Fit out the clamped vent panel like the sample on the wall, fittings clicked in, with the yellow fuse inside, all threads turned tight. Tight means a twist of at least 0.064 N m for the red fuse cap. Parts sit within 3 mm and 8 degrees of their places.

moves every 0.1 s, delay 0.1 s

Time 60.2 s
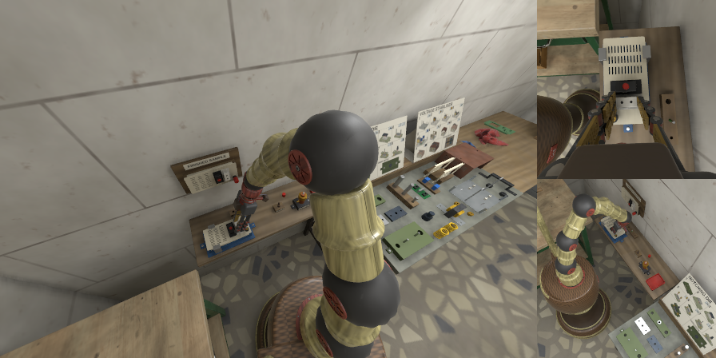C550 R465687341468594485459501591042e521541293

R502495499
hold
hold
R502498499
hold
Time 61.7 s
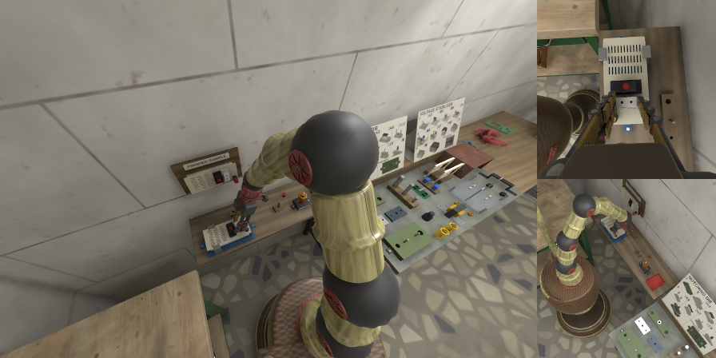C550 R465687340468594485459501591044e521540292

hold
hold
hold
hold
hold
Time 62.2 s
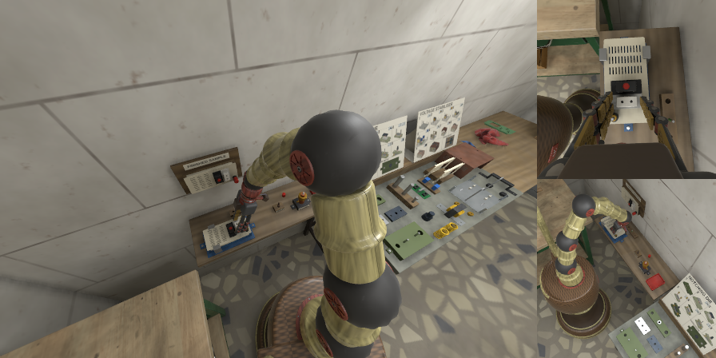C550 R465686340468594485459501591054e521540292

R504487500500502499500
R508475502500503499500
R515467509501504498500
R522469514500506497475
R522479516500510496500
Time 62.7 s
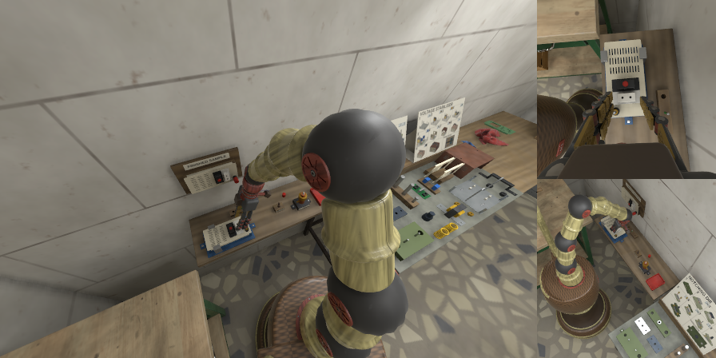C550 R470676343470594487463501593054e527536286

R520491516500513495500
R524500519500515494500
R531503525500516493500
R537505529500516493500
R539507531500517493500
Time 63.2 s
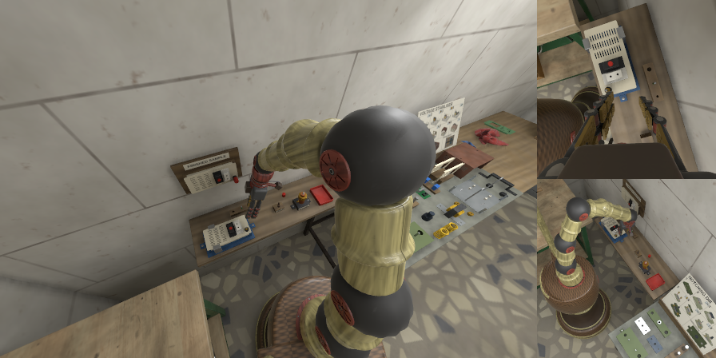C550 R485674356478597493491505599039e530536288

R540508531500517493500
R540507531500517493500
R539507531501517493500
R539507531501517493500
R539507531501517492500
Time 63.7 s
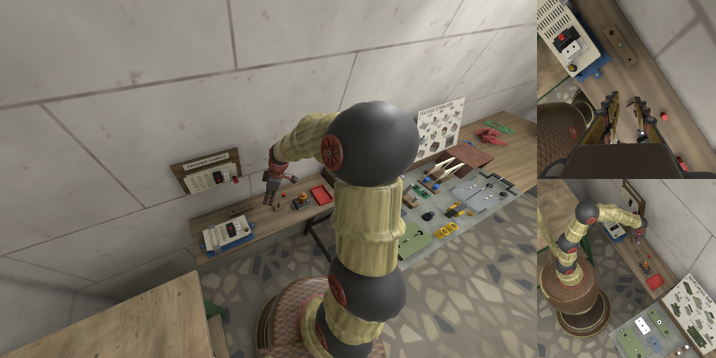C550 R503679371487599498520505598029e533540298

R538507530501517492500
R531507526501516493500
R524509521500515494500
R516514519500510495500
R511520519501505497500
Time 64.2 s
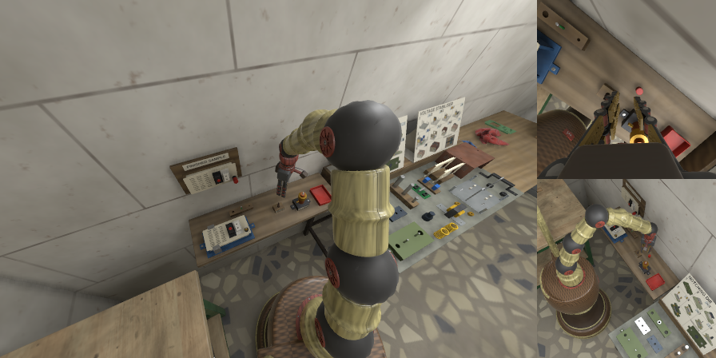C550 R519684385498600499547502588029e534546308

R505519515501503498500
R501514509
R499508504501501500500
R500504501
hold
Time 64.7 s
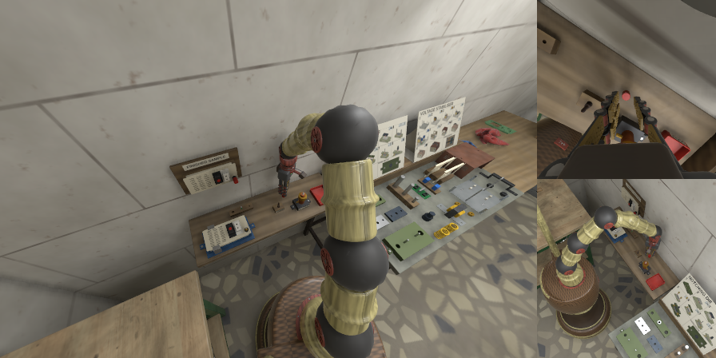C550 R520692391500600500551500586029e534550315

hold
hold
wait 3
R500505499
R500511499499501500500
R500513499
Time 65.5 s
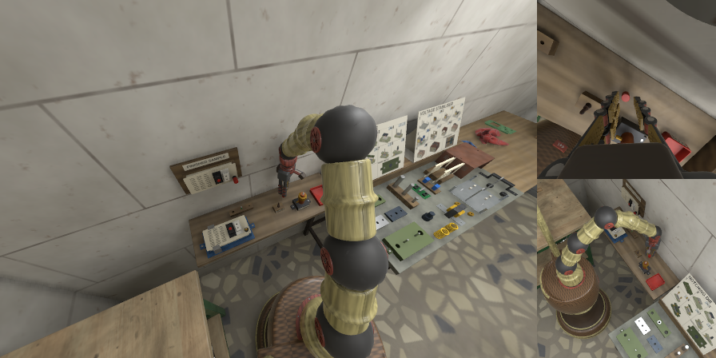C550 R520695391500600499551500586029e533552317

R501511499
R501508499
R501505498
hold
hold
